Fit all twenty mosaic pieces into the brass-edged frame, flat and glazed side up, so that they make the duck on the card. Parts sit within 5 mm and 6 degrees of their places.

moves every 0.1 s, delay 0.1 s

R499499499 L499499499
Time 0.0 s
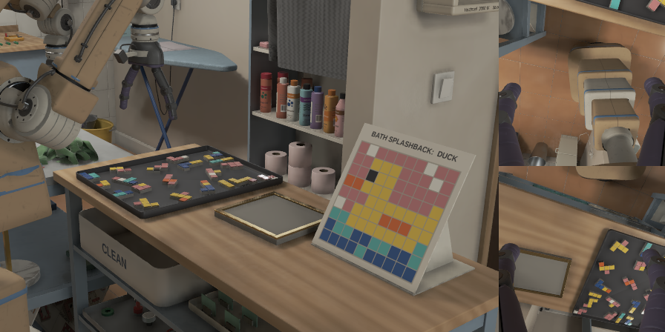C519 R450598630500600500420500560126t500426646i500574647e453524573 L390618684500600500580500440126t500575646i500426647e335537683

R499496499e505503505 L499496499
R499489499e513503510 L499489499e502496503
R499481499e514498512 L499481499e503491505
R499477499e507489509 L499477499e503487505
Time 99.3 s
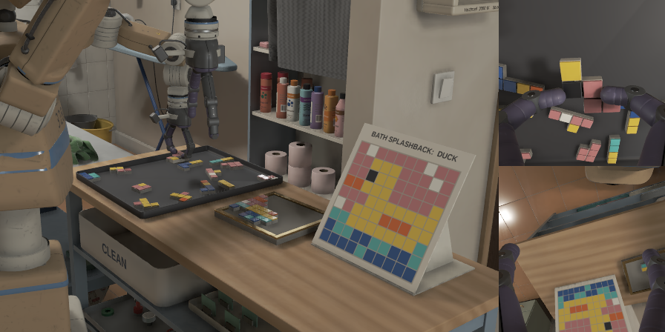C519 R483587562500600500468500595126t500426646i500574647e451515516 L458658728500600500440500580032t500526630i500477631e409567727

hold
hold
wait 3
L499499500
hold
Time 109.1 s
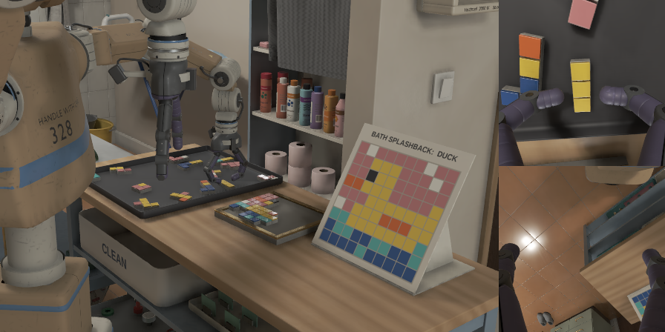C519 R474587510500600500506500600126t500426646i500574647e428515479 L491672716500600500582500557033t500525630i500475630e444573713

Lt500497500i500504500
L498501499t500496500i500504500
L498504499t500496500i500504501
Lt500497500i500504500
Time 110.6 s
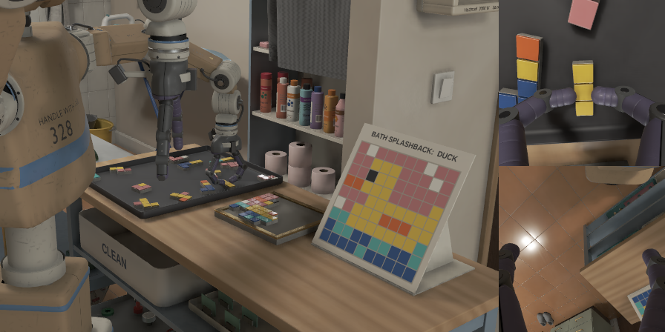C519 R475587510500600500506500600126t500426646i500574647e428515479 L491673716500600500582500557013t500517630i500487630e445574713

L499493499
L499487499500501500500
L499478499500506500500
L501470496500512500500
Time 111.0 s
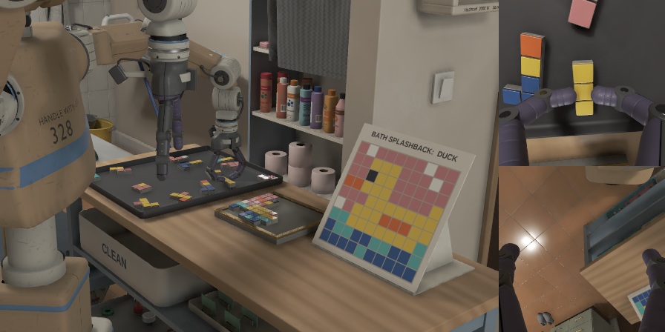C519 R475587510500600500506500600126t500426646i500574647e428515479 L491670716500600500583500555013t500517631i500487631e444573714

L508470485500522500500
L515474473501530500500
L521485465501532500500
L524494461500533501500
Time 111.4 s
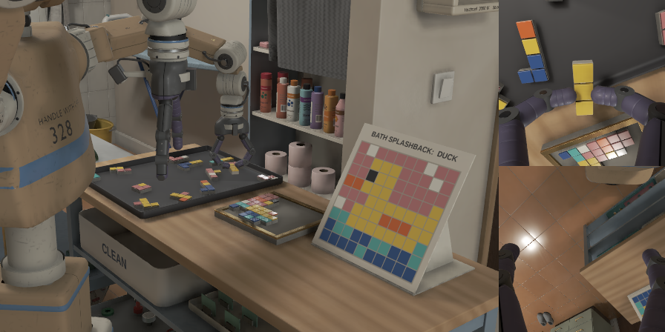C519 R474587510500600500506500600126t500426646i500574647e428515479 L496659708501600501598499522013t500517631i500487631e445567713

L525498460500533501500
L524499460500532500500
L523498460499533500500
L524498460499533500500
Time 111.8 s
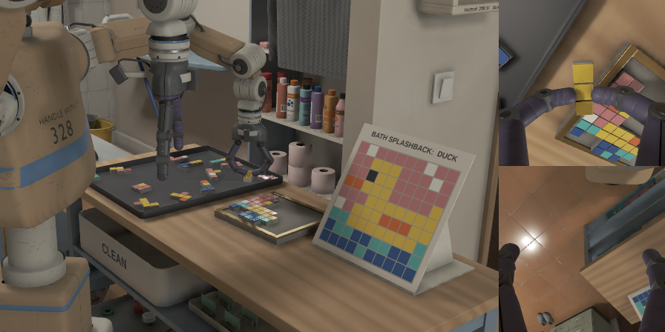C519 R475587510500600500506500600126t500426646i500574647e428515479 L507658691500600500596501471013t500517631i500487631e458565702

L524500461500533499500
L523502462500531499500
L517508471500522499500
L511515481500514499500
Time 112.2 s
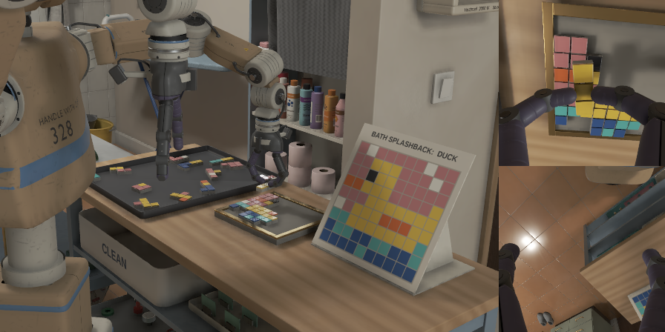C519 R475587510500600500506500600126t500426646i500574647e428514479 L518660674500600500572500430013t500517631i500487631e469565687

L504515491
L500510497
L499504500500500500500
hold
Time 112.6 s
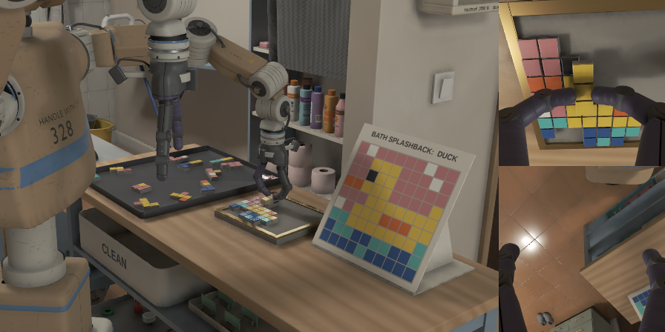C519 R475587510500600500506500600126t500426646i500574647e427515479 L520666670500600500566500425013t500517631i500487631e472569681

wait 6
L498499500
hold
L498498500
hold
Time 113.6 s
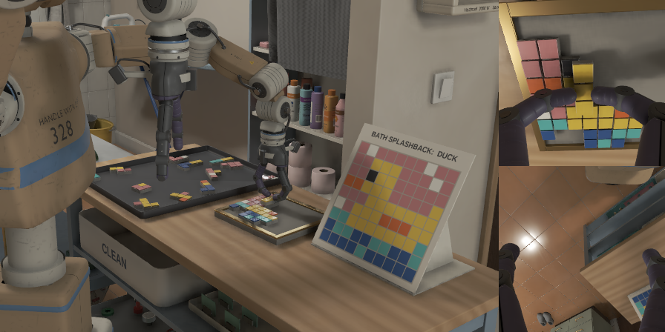C519 R475587510500600500506500600126t500426646i500574647e427515479 L520666671500600500566500425013t500517631i500487631e473570681

L500499498499500499500
L503501496498500499500
L503501496
L500500497
hold
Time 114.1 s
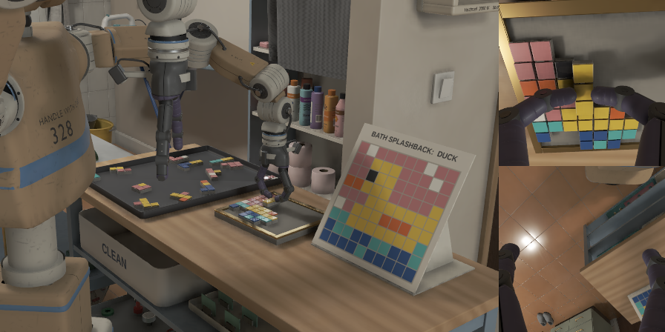C519 R475587510500600500506500600126t500426646i500574647e427515479 L522667670500600498566499425013t500517631i500487631e473570680

hold
hold
L499498500
L499499500
L499503499
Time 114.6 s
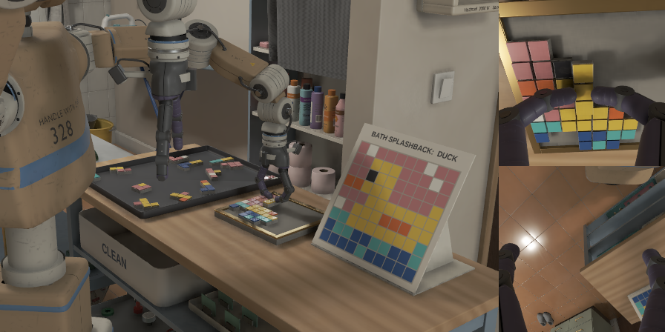C519 R475587510500600500506500600126t500426646i500574647e427515479 L522667669500600498566498425013t500517631i500487631e473570680

L498507499
L497505500499500499500
L497500500
L497498500
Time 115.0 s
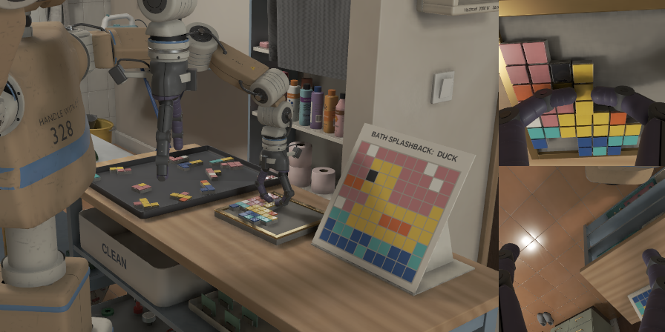C519 R475587509500600500506500600126t500426646i500574647e427515479 L522669669501600498566498425013t500517631i500487631e473572680

hold
hold
Lt500495497i500506497
Lt500498499i500502499
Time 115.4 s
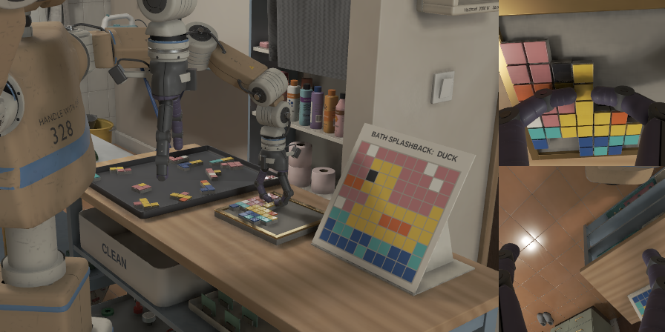C519 R475587510500600500506500600126t500426646i500574647e427515479 L521669669501600498566497425013t500517631i500487631e473572681

Lt500501500i500499500
Lt500504500i500497500
Lt500505500i500495500
Lt500502500i500494500
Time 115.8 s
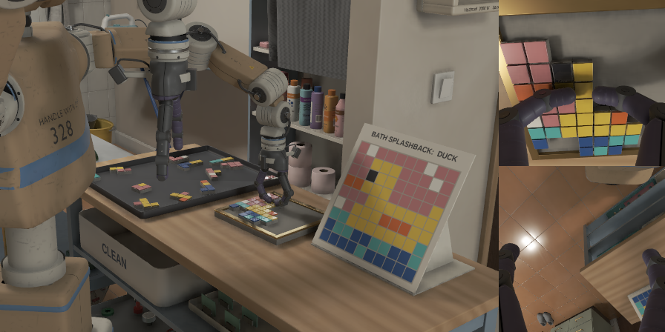C519 R475587510500600500506500600126t500426646i500574647e427515479 L521669669501600498566497425017t500519631i500486631e473572681

Li500496500
hold
hold
L498494500
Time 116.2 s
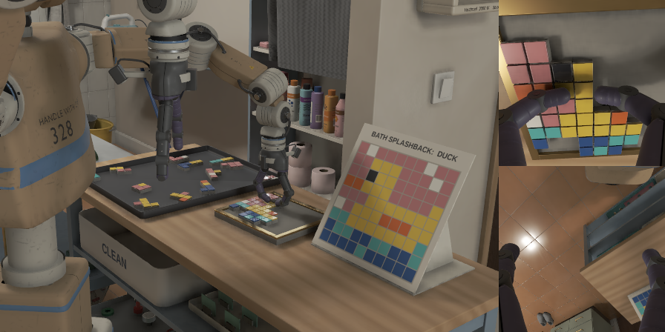C519 R475587510500600500506500600126t500426646i500574647e427515479 L521669669501600498566497425022t500520631i500481631e473572681

L498487500500499500500t500499499
L495478501500494500500
L489472503500488501500
L477474508501477501500
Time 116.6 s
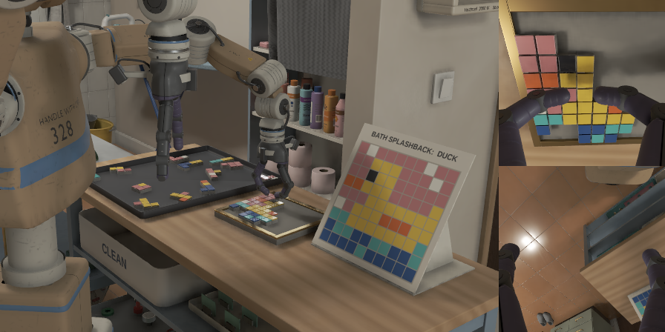C519 R475587510500600500506500600126t500426646i500574647e427515479 L520663670501600498570497429022t500519630i500481631e472569683

L465481512500467501500
L458490516500462500500
L455497517500461501500
L456499517500462502500
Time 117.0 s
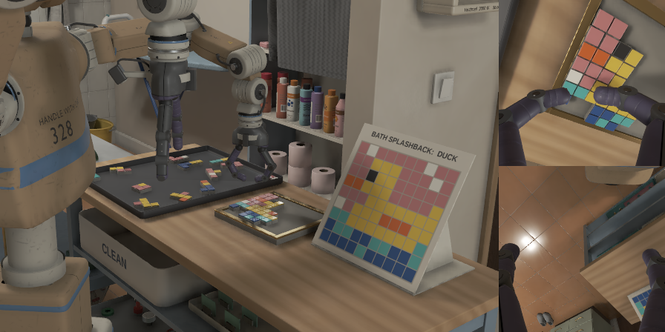C519 R474587510500600500506500600126t500426646i500574647e427515479 L505656676503600499596497472022t500519630i500481631e461565698

L456499517500461502500
L455499516500461501500
L454499517500461501500
L454500517499461501500
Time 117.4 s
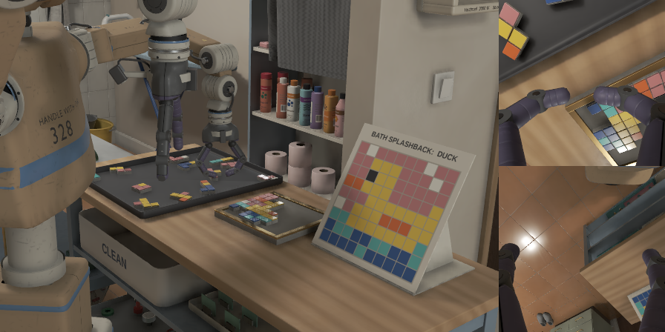C519 R475587510500600500506500600126t500426646i500574647e428515479 L486656684502600500595498530022t500519630i500481631e447568712

L456502516499461502500
L462512514500462502500
L469523511500465501500
L481527506500474501500
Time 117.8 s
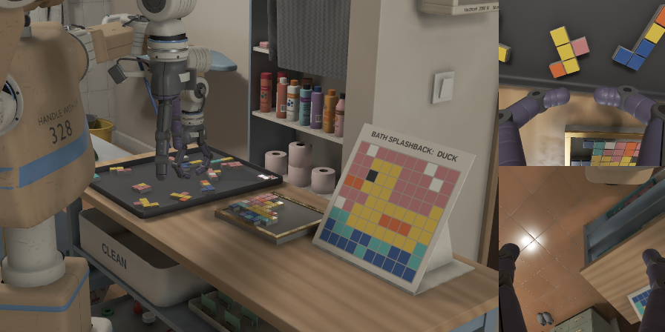C519 R474587510500600500506500600126t500426646i500574647e428515479 L468661691501600500563499578022t500519630i500481631e431571720

L492525502500487501500
L498519500500495500500
L499511499
hold
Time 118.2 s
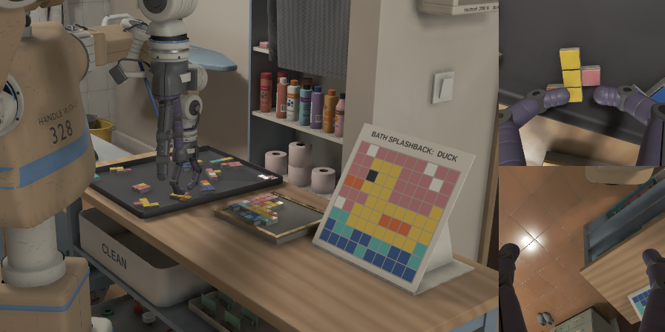C519 R475587510500600500506500600126t500426646i500574647e428515479 L465671692500600500547500588022t500519630i500481631e429575721

hold
hold
L499499499
L499499500t500506500i500494499
L496498502500499500500t500513502i500488500
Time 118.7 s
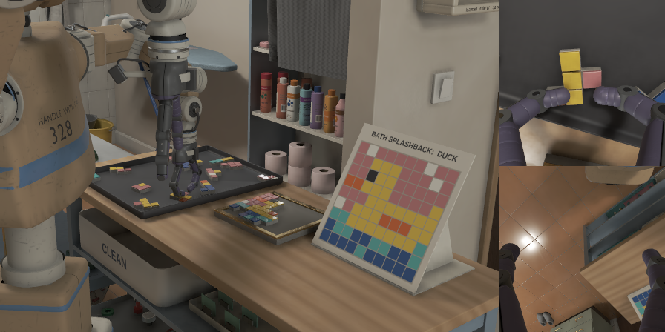C519 R475587510500600500506500600126t500426646i500574647e428515479 L465672692500600500547500588022t500519630i500481631e429575721

L494498503500498500500
hold
L498499500
Lt500501499
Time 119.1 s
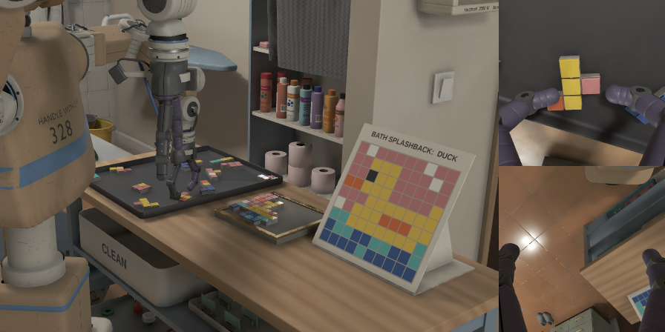C519 R474587510500600500506500600126t500426646i500574647e428515479 L464672693500600500546500589045t500532632i500470631e427575721

L499498499t500500498
L499499499t500496499i500505500
L499502499
L498504499t500497500i500505500
L499502499t500494500i500505500
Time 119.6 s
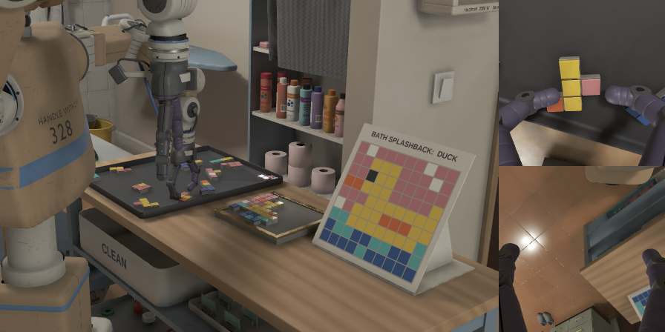C519 R475587510500600500506500600126t500426646i500574647e428515479 L464673693500600500546500589040t500530630i500472631e427575721

Li500505500
Li500501500
Lt500501499i500502499
Lt500499498i500506497
hold
Lt500497499i500506498
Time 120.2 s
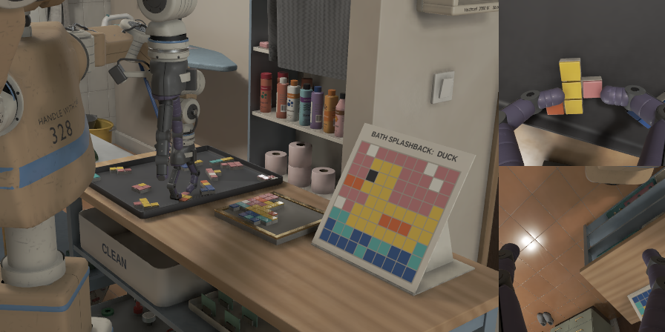C519 R475587510500600500506500600126t500426646i500574647e428515479 L464673693500600500546500589033t500526630i500477630e428576721

Lt500495499i500506498
Li500507498
L499498499t500494498i500508497
L499493499i500509497
L499485499
L501472498500501500500
L506464496500503500500
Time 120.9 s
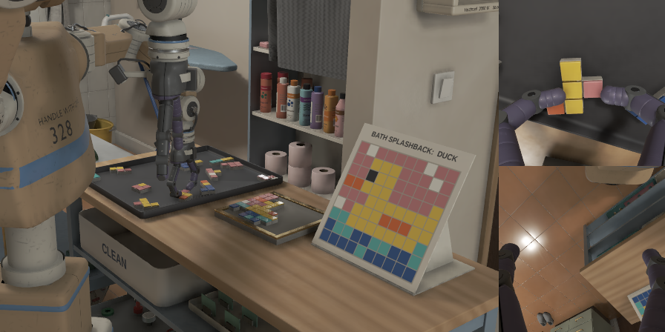C519 R475587510500600500506500600126t500426646i500574647e428515479 L464671693500600500546500589032t500526630i500477631e427575722

Re501500501 L523470487500508500500e523487492
L540481477500512500500e545485483
L550490473500513501500
L551496472500513500500
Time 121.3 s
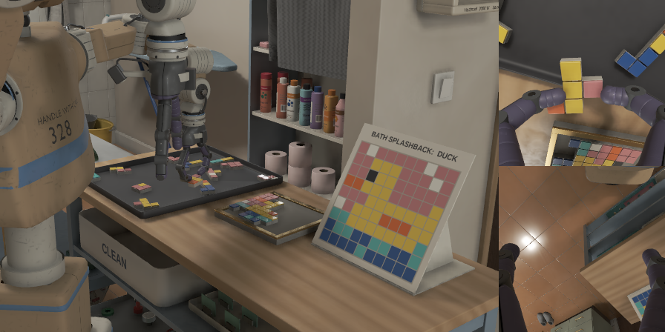C519 R474587510500600500506500600126t500426646i500574647e428515479 L474659688501600500555500583032t500526630i500477631e435570718

L552497471500514499500
L550498472500513499500
L551498471500510499500
L551498471500507499500
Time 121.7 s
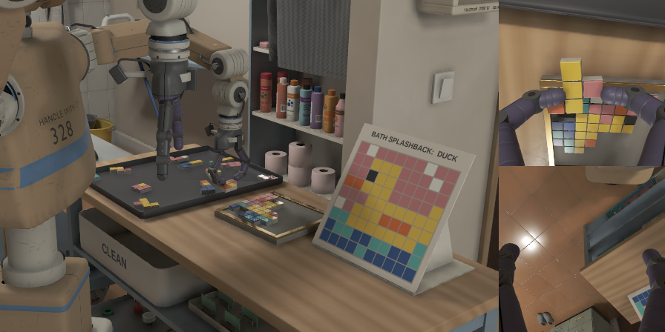C519 R475587510500600500506500600126t500426646i500574647e427515479 L497658676499600499571501571032t500526630i500477631e457568704

L552498471
L550500472501501499500
L539507478
L526515486
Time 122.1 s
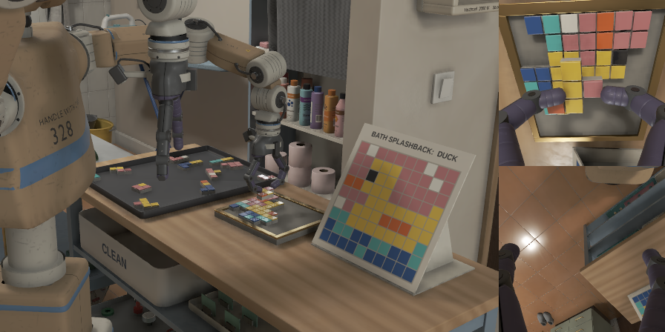C519 R475587510500600500506500600126t500426646i500574647e427515479 L519659663499600499575501566032t500526630i500477631e473569680

L513516494
L504512498
L499506501
hold
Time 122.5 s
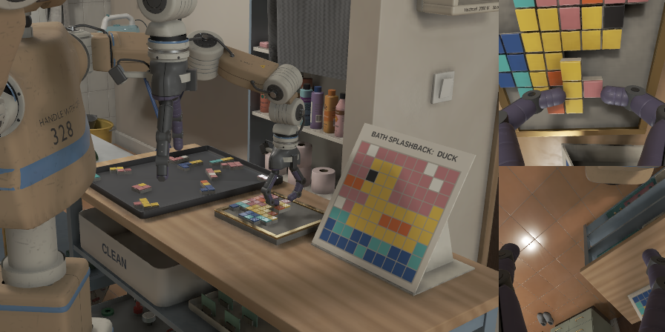C519 R475587509500600500506500600126t500426646i500574647e427515479 L527665658499600500575501566032t500526630i500477631e477575667

L498499501500500499500
hold
hold
hold
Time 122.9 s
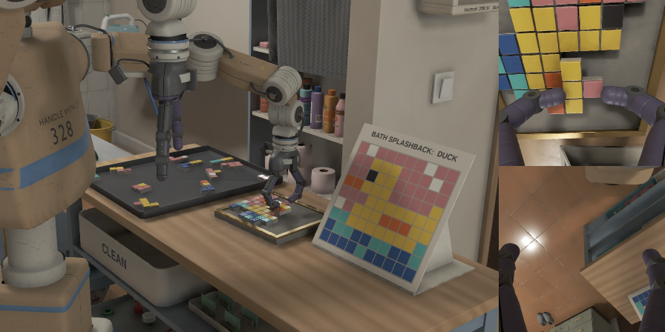C519 R475587509500600500506500600126t500426646i500574647e427515479 L527666659500600500575500566032t500526630i500477631e477576667

hold
L497499500
L496499500
hold
hold
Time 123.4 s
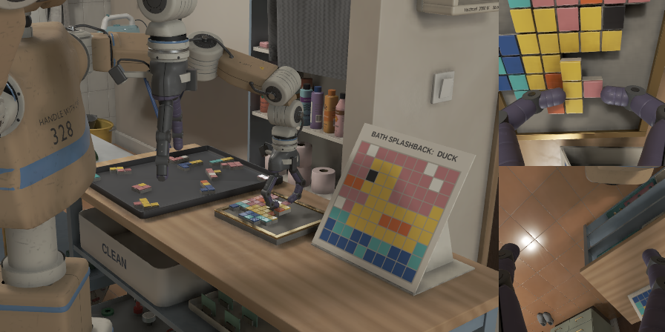C519 R475587509500600500506500600126t500426646i500574647e427515479 L527666659500600500575500566032t500526630i500477631e477576668

hold
L498505500499500501500
L498511501498500501500
L497507500
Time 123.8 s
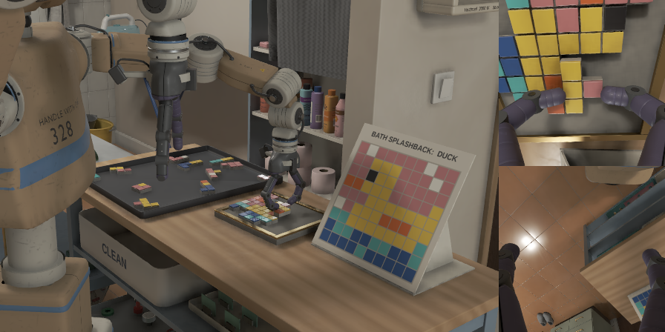C519 R475587509500600500506500600126t500426646i500574647e427515479 L527668659499600499575501566032t500526630i500477631e477576667

L496501500
hold
L497498500
hold
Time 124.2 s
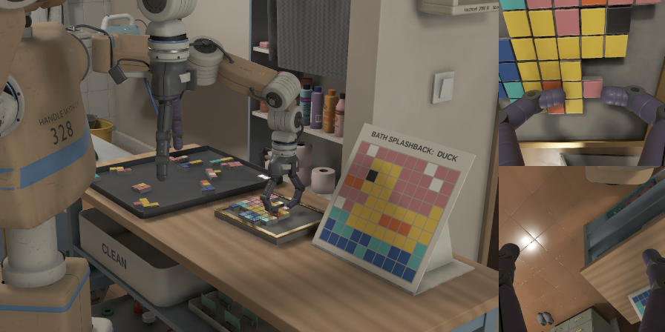C519 R474587510500600500506500600126t500426646i500574647e427515479 L527669659499600498575502566032t500526630i500477631e477578667

hold
Lt500495498i500507497
Lt500498499i500502499
Lt500501500i500499500
Lt500504500i500497500
Lt500505500i500495500
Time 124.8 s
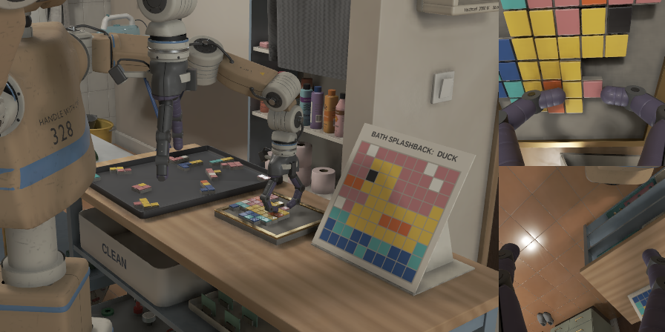C519 R475587509500600500506500600126t500426646i500574647e427515479 L527669659499600498575502566033t500526630i500477631e477578667

Lt500503500i500495500
hold
Lt500499500
L498498500
L498492500
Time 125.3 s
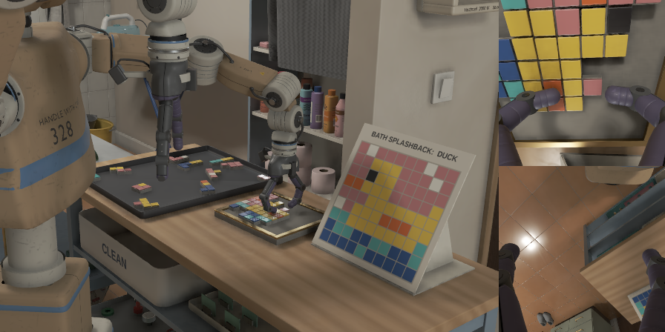C519 R475587509500600500506500600126t500426646i500574647e427515479 L527669659499600498575502566042t500530630i500471631e477578667

L496485501
L492475505500501500500
L486468512500503500500e493476525
L475475525500506500500e485478540
